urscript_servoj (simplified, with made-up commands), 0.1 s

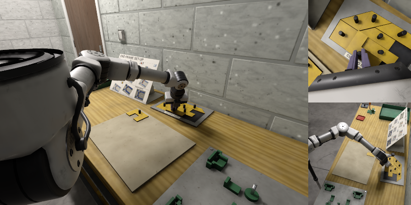R joints -57 93 110 80 113 64 -81, 864 276 35, 31 35 -88, 75 -66 0, 12. Torso joints 680. Base. Camera 251 -205 472, 61 64 -46, 71 -70 -3
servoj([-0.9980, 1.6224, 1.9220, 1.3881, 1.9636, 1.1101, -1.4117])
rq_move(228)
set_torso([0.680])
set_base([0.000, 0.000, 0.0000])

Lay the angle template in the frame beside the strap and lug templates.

servoj([-0.9980, 1.6177, 1.9260, 1.3880, 1.9690, 1.1063, -1.4152])
rq_move(255)
